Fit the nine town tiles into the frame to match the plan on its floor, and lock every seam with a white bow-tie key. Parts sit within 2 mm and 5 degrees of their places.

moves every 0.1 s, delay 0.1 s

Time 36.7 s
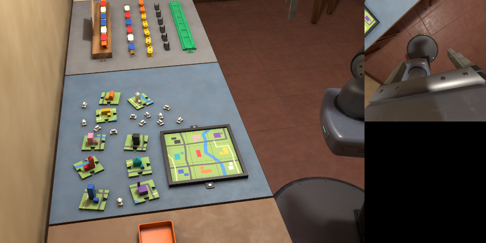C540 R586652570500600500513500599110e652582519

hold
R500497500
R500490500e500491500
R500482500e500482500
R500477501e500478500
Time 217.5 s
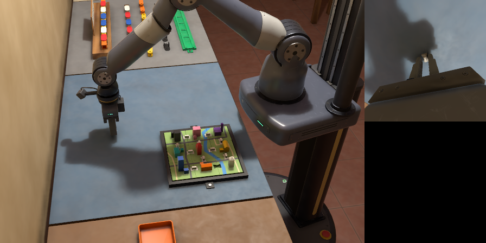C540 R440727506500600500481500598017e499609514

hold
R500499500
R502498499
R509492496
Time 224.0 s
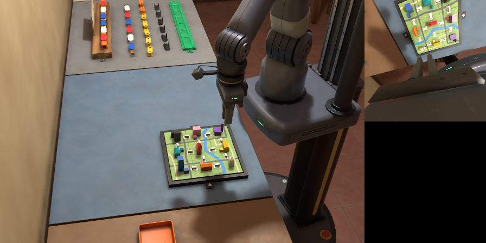C540 R528686471500600500484500599014e567566514

hold
hold
hold
hold
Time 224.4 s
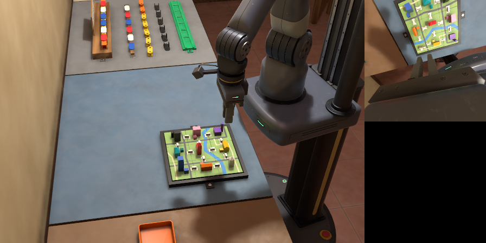C540 R528685471500600500484500599014e567566515

hold
hold
hold
hold
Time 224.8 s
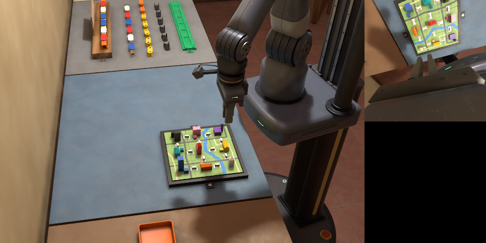C540 R528686471500600500484500599014e567566515

done
